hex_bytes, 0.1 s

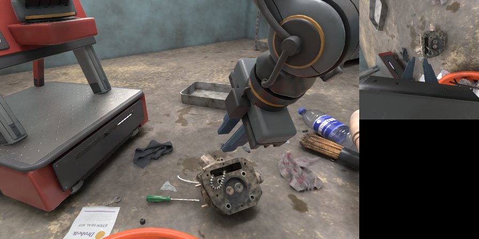R 79 253 378, -20 81 55, 11 58 -81, 27. Camera 509, -3 47 88, 100 7 0

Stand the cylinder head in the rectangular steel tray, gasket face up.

8D883389887E7B4779CF1
